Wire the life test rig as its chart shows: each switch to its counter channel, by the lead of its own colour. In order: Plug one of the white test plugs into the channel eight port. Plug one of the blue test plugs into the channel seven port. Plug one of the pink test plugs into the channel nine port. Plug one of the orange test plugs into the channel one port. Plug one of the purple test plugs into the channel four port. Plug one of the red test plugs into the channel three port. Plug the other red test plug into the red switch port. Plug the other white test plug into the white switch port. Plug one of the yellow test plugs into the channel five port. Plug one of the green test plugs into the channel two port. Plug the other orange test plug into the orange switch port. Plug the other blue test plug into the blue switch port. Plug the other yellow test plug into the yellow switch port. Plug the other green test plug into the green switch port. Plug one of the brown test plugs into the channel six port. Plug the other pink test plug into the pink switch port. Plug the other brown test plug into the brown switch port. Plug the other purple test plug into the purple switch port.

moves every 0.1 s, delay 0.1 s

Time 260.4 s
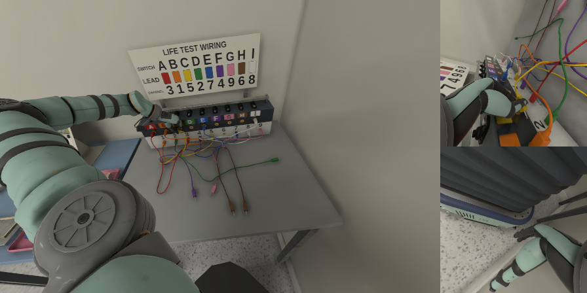C543 R554741177519588456478547585080t513490603i518589604m503590605e538624157 L441598387499594534400501494000t529462601i514454605m505462552e396531309 E541537

hold
hold
hold
hold
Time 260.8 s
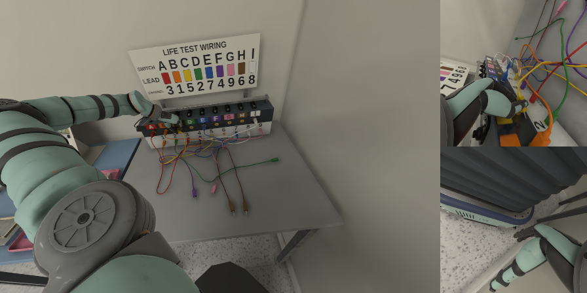C543 R554741177519588456478547585080t513490603i518589604m503590605e537624157 L441597387499594534400501495000t528465602i515453605m505462552e396531309 E541537

L501498497
L501498494
L501496487t489485494
L502495481
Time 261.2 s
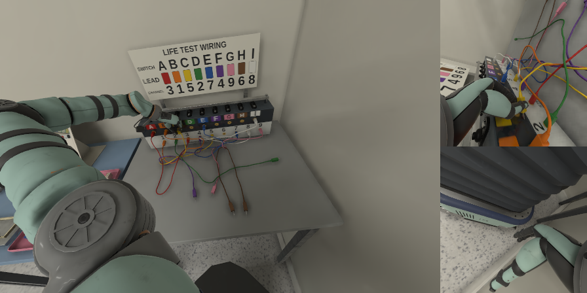C543 R554741177519588456478547585080t513490603i518589604m503590605e537624157 L442597385499594534400501495000t526466603i515452605m505462552e396531308 E541537

L502495483
L501497489t493479490i502522489e495503492
L501498494t493480491i502521490
L500498496t493483493i502518493
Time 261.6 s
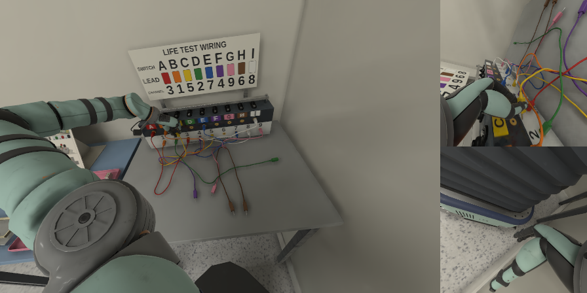C543 R554741177519588456478547585080t513490603i518589604m503590605e537624157 L442596380499594535400501495000t526466603i514452605m505462552e393531303 E541537

hold
hold
hold
L501498499
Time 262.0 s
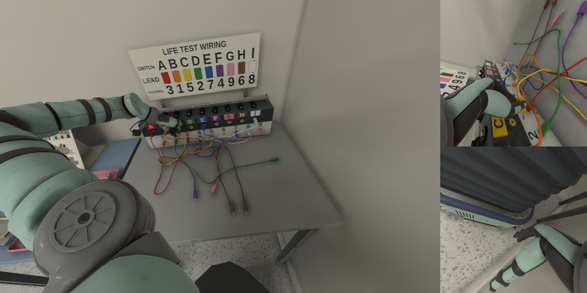C543 R554741177519588456478547585080t513490603i518589604m503590605e537624157 L442596379499594534400501495000t526464603i513451606m505462552e392531302 E541537

Lt492489496i503516493
Lt492492497i502513495
Lt492493498i502511496
Lt492494498i501510496
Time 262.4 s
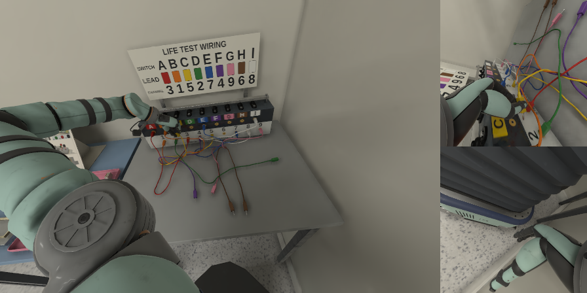C543 R554741177519588456478547585080t513490603i518589604m503590605e537624157 L442596379499594534400501495000t526465603i513451606m505462552e392531302 E541537

Lt492494499i501509497
Lt493494498i501508497
Lt494494498
Lm500501501
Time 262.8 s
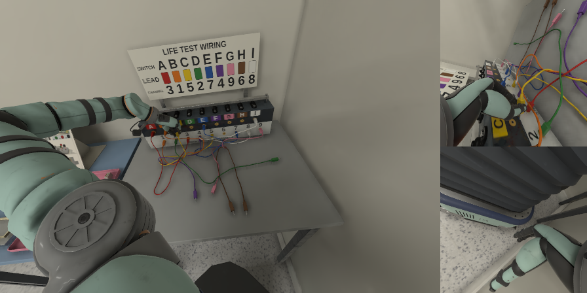C543 R554741177519588456478547585080t513490603i518589604m503590605e537624157 L442596379499594534400501495000t521468604i513450606m505462552e392531302 E541537

Li501508498
Lt496493498
L500498499500501500500
L500498500502503501500
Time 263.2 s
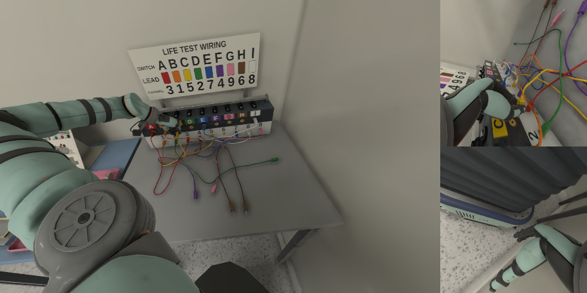C543 R554741177519588456478547585080t513490603i518589604m503590605e537624157 L442596379499594534400501495000t519468604i513449606m505463553e392531302 E541537

L500499500505506501500
L500500500508509501500
L499500501509511501500
L499499502509511501500
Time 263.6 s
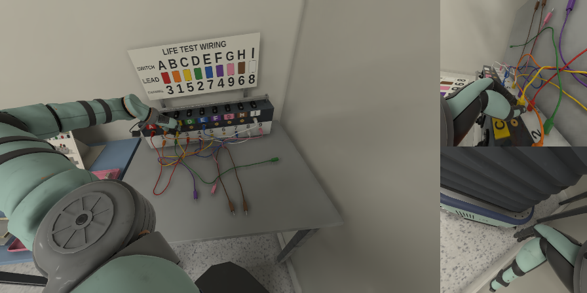C543 R554741177519588456478547585080t513490603i518589604m503590605e537624157 L442597380502591542400500505000t519468604i513449606m505463553e392532302 E541537

L499499502509510500500
L500499500506506500500
L500498499502503500500
hold
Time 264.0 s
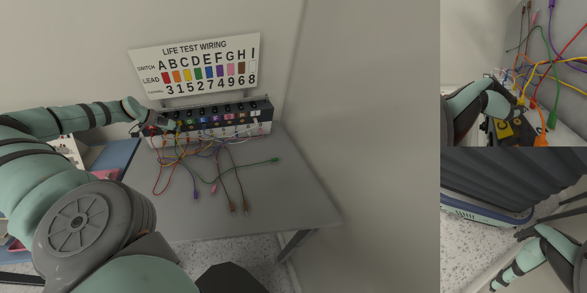C543 R554741177519588456478547585080t513490603i518589604m503590605e537624157 L442597381507586551402498517000t519468604i513449606m505463553e391533302 E541537

hold
hold
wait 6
L501499500500497500500
L501499502499495500500
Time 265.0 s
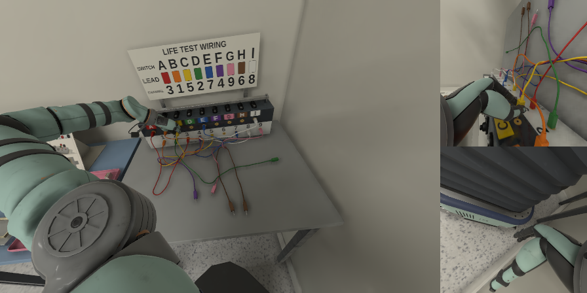C543 R554741177519588456478547585080t513490603i518589604m503590605e537624157 L442597381508586551402498517000t519468604i513449606m505463553e391533302 E541537

L500498502499495500500
L500498501499497500500
L500498502
L500498503500499500500
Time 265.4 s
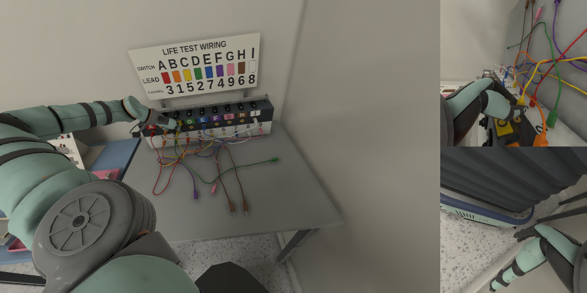C543 R554741177519588456478547585080t513490603i518589604m503590605e537624157 L442597382505587550401499512000t519468604i513449606m505463553e392533302 E541537

L500498503
L500498502
L500498501
Lt498492497i501511496
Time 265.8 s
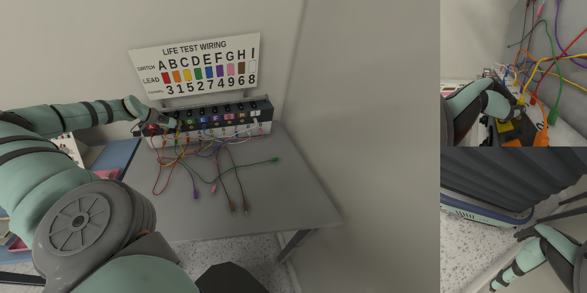C543 R554741177519588456478547585080t513490603i518589604m503590605e537624157 L441597384504587550401499511000t519468604i513449606m505463553e392533304 E541537

Lt499490497i502512496
Lt500489496i502513496
Lt500487495i502514495
Lt500487495i502515495m500500499
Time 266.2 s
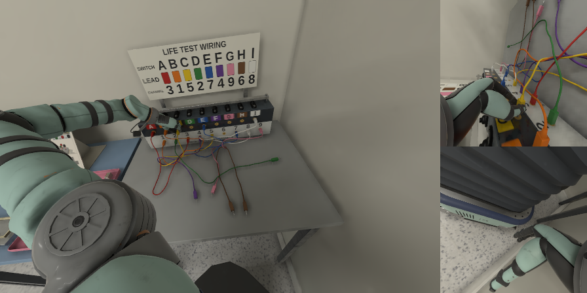C543 R554741177519588456478547585080t513490603i518589604m503590605e537624157 L441597384504587550401499511000t520468604i513449606m505463553e392532304 E541537

Lt500486494
Li503516494
hold
Lt500487495i503517494
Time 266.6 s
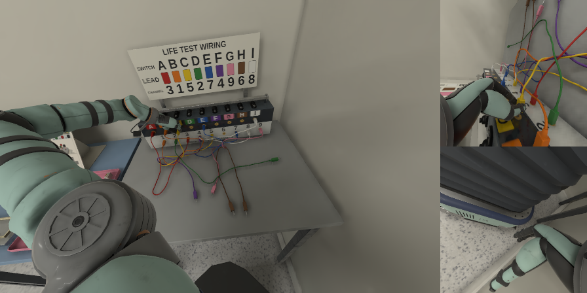C543 R554741177519588456478547585080t513490603i518589604m503590605e537624157 L441597384504587550401499511000t521467604i513449606m505463553e392532304 E541537

hold
hold
hold
hold
L498498499t501484493i504519492
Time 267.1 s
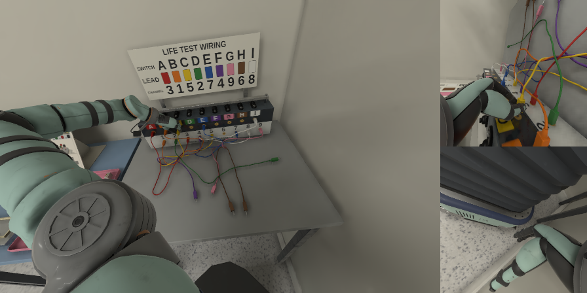C543 R554741177519588456478547585080t513490603i518589604m503590605e537624157 L441597384504587550401499511000t521467604i513449606m505463552e392533304 E541537

L497498500t502482492i504521491
L497499502i502523490
L498499504t497487495i497519492
L497499507t498487495
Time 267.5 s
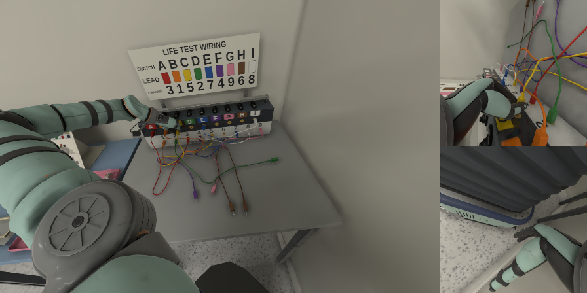C543 R554741177519588456478547585080t513490603i518589604m503590605e537624157 L441597385505587550401499511000t525465603i513449606m505463552e392533304 E541537

L497500508t498487494i504519492
L496500508t498485493i504521491
L496501508t498486494i504521492
L496501507i504522491
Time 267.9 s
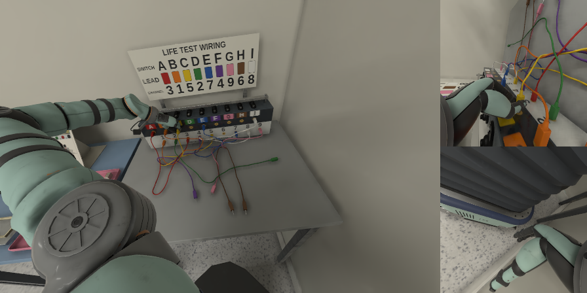C543 R554741177518588456478547585080t513490603i518589604m503590605e537624157 L440597387505587550401499511000t526463602i513449606m505463552e393533306 E541537

hold
L499500501
L500500499
hold
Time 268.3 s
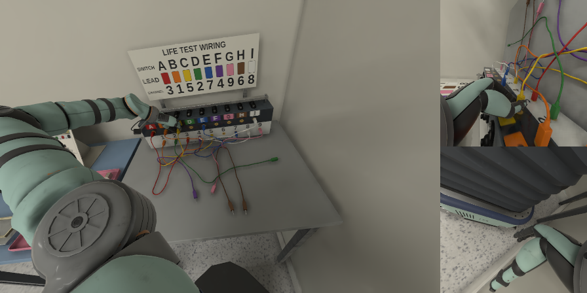C543 R554741177518588456478547585080t513490603i518589604m503590605e537624157 L440597387505587550401499511000t526464602i513448606m505463552e393532307 E541537

L499499500
hold
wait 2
L500499499t499493497i502512496
L501499498500499500500t499500500i500501500
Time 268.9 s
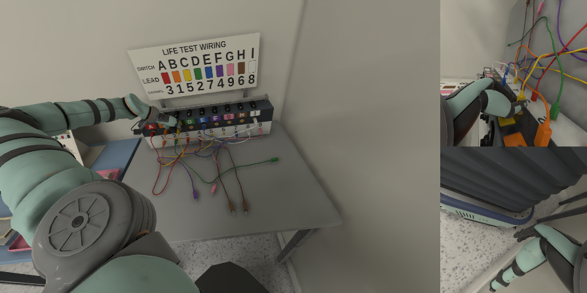C543 R554741177519588456478547585080t513490603i518589604m503590605e537624157 L441597387505587550401499511000t526464603i513448606m505463552e393532306 E541537

L502500495498495500500t500501500i500499500
L502500493496490500500i500498500
L503500491495488500500t501501499i500498499
L503499491495489499500t501502499i500498499e497499495
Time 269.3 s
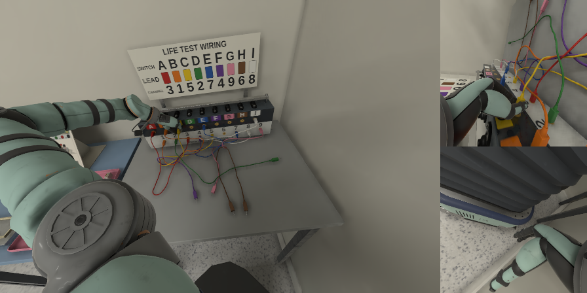C543 R554741177519588456478547585080t513490603i518589604m503590605e537624157 L441597385501588547400499504000t526467603i513446606m505463552e393532304 E541537

L502499494497493499500t495509500i500495499m500501504
Lt490510502i500497500
Lt489508502i500499500m500501506
Lt492504501i500501500
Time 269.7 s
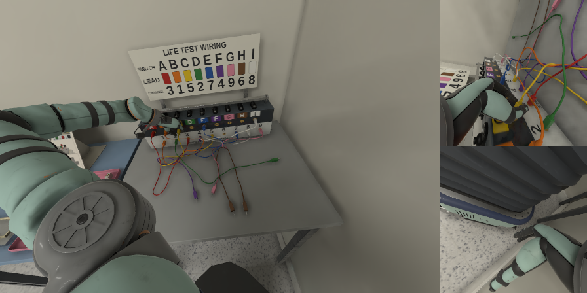C543 R554742177519588456478547585080t513490603i518589604m503590605e538624157 L442598383497590543400500492008t522473603i513442605m505464555e392531303 E541537

Lt495495500i500506500m500500506
Lm500499504
L500498498i500506500
Lt499496500i501506500
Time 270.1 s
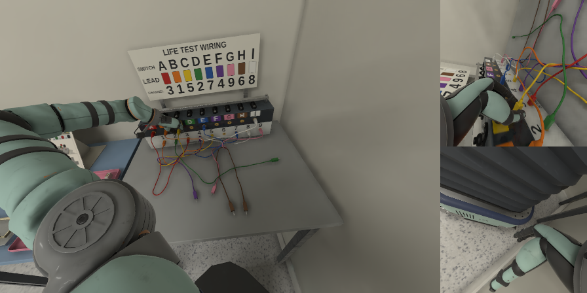C543 R554742177519588456478547585080t513490603i518589604m503590605e538624157 L442598383497590543400500493006t513473604i513446606m505464561e392531303 E541537

Lt500496500
Lt500499500i501504499
Lt501495498i501507497m500500499
Lt501491497i502511496m500500497
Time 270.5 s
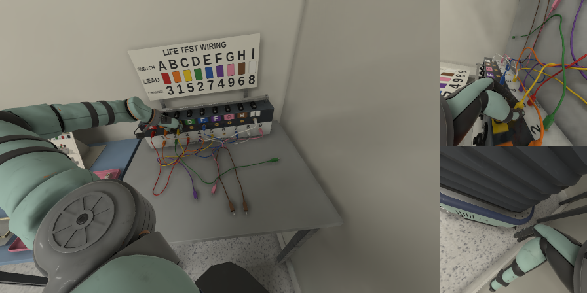C543 R554742177519588456478547585080t513490603i518589604m503590605e538624157 L442598383497590543400500493003t513471605i513449606m505463562e392531303 E541537

Lt501489496
Lt501489496i501511496m500500497
Lm500500497
hold
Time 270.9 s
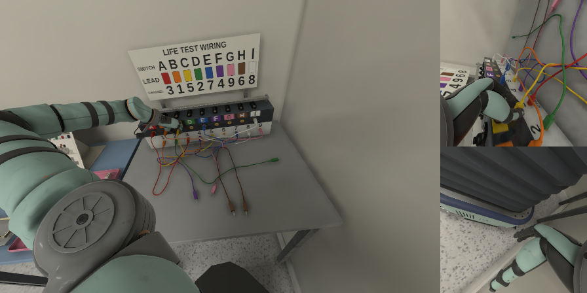C543 R554742177519588456478547585080t513490603i518589604m503590605e538624157 L442598383497590543400500493001t513470604i514450605m505463559e392531303 E541537

Lm500500497
L500498499498500500500t503480492i504520491
L499497500495500500500t505469483i507531482m500500498
L499497502495500500500t506464478i508535477m500500498
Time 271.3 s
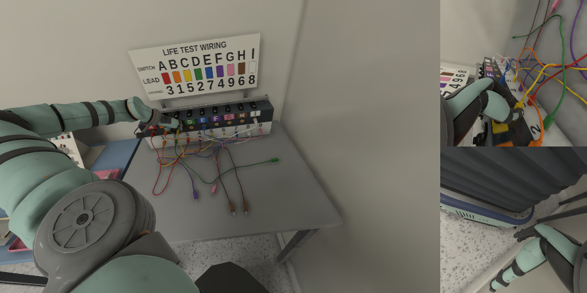C543 R554741177519588456478547585080t513490603i518589604m503590605e538624157 L442598383497591542400500493001t513470604i513451605m505463556e393531303 E541537

L498497504
L497498506i508535476m500499498
L498499508t505466479i508536476
L497500510
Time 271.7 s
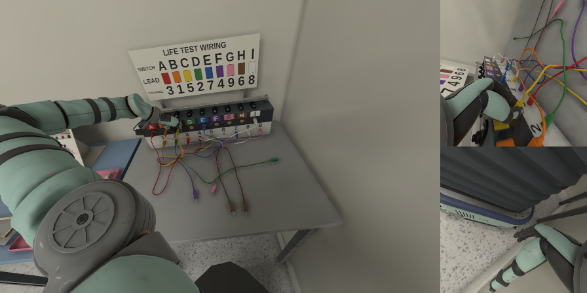C543 R554742177519588456478547585080t513490603i518589604m503590605e537624158 L441598384497593537400500493000t514468603i514451605m505463554e394531306 E541537

L497500511
L497501511
L497501508
L498500505
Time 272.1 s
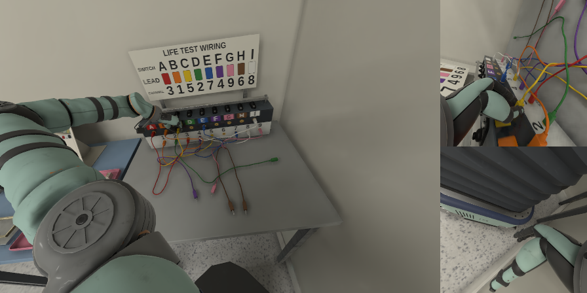C543 R554742178518588456478547585080t513490603i518589604m503590605e537624158 L441598387497593537400500493000t516468603i514450605m505462553e395531309 E541537

L500499503
L500499502
L500499502
hold
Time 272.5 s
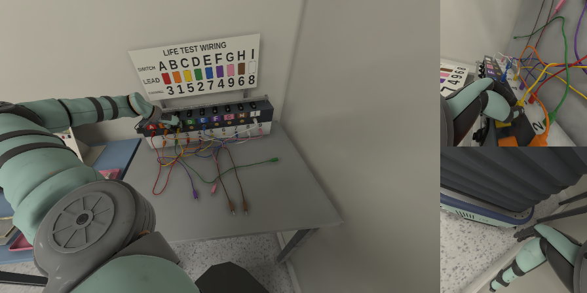C543 R554742177519588456478547585080t513490603i518589604m503590605e537624158 L442598386497593537400500493000t515468603i514451605m505462553e395531308 E541537

hold
L500499500
L500499497
hold
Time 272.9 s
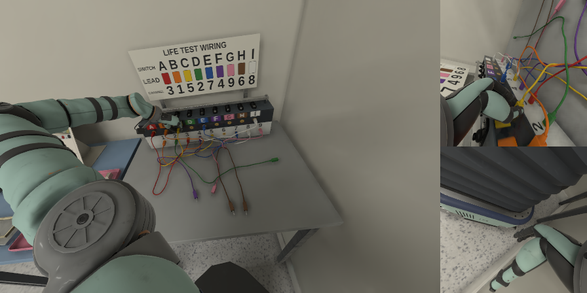C543 R554742177519588456478547585080t513490603i518589604m503590605e538624157 L442598385497593537400500493000t514468603i514451605m505462553e395531307 E541537

Lt504473486i506529484
Lt501490496i502511496
Lt500501500i500499500
Li500499500
Lt501502500i500499500
